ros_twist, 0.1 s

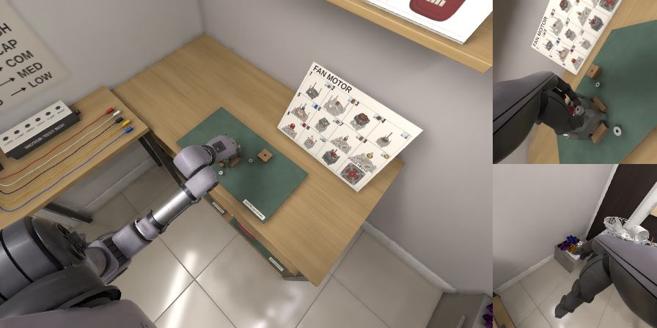R 402 -362 247, 31 13 -94, 38 -92 0, 96, tips 15 -12 123, 26 105 124, 5 106 125, -16 106 122, -40 102 103. L 449 377 104, 20 31 -93, -97 22 -13, 9, tips 14 -30 124, 22 -63 125, 5 -43 67, -11 -40 60, -27 -38 54. Base. Head 43 63. Camera 206 43 833, 33 31 -89, 68 -73 0

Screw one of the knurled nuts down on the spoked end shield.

right_twist: {linear: {x: 0.000, y: 0.000, z: 0.000}, angular: {x: 0.00, y: 0.00, z: 0.00}}
right_gripper: {position: 0.096}
right_thumb: {thumb_x: 0.000, thumb_y: 0.000, thumb_z: 0.000}
right_index: {index_x: 0.000, index_y: 0.000, index_z: 0.000}
right_middle: {middle_x: 0.000, middle_y: 0.000, middle_z: 0.000}
right_ring: {ring_x: 0.000, ring_y: 0.000, ring_z: 0.000}
right_little: {little_x: 0.000, little_y: 0.000, little_z: 0.000}
left_twist: {linear: {x: -0.004, y: 0.000, z: -0.003}, angular: {x: 0.01, y: -0.01, z: 2.00}}
left_gripper: {position: 0.009}
left_thumb: {thumb_x: 0.010, thumb_y: 0.006, thumb_z: 0.010}
left_index: {index_x: 0.000, index_y: 0.000, index_z: 0.000}
left_middle: {middle_x: 0.000, middle_y: 0.002, middle_z: 0.035}
left_ring: {ring_x: 0.002, ring_y: 0.000, ring_z: 0.025}
left_little: {little_x: 0.002, little_y: 0.009, little_z: 0.017}
cmd_vel: {linear: {x: 0.000, y: 0.000}, angular: {z: 0.00}}
head: {pan: 0.00, tilt: 0.00}
